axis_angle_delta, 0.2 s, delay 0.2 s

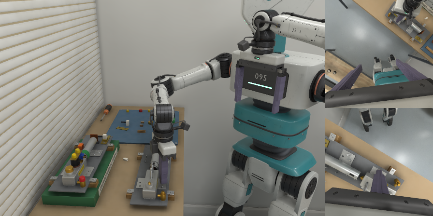R 528 -108 36, 0 0 -100, 38 93 0, 0. L 291 78 324, 0 0 -100, 0 -100 0, 128. Base. Camera 1098 562 664, -60 -71 -37, -76 65 0

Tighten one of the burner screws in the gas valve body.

right position: -0.1 0.1 -0.9; rotation: 0.01 0.01 -1.00 15.9
left position: 0.0 0.0 0.0
base: 0.0 0.0 0.0
